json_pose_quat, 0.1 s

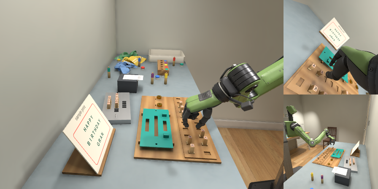R 490 -481 100, -17 -17 -97, 55 -84 5, 12, tips 15 28 124, 15 66 125, 7 43 74, -10 40 66. Base. Camera 1067 -290 482, -74 -52 -42, -59 81 3
{"arm": {"position": [0.490, -0.481, 0.100], "rotation": [0.059, 0.952, 0.281, -0.107], "gripper": 0.012, "thumb": [0.015, 0.028, 0.124], "index": [0.015, 0.066, 0.125], "middle": [0.007, 0.043, 0.074], "ring": [-0.010, 0.040, 0.066]}, "base": [0.000, 0.000, 0.000]}

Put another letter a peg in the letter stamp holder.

{"arm": {"position": [0.486, -0.484, 0.073], "rotation": [0.057, 0.953, 0.278, -0.109], "gripper": 0.013, "thumb": [0.015, 0.027, 0.124], "index": [0.014, 0.066, 0.125], "middle": [0.006, 0.043, 0.074], "ring": [-0.010, 0.041, 0.065]}}
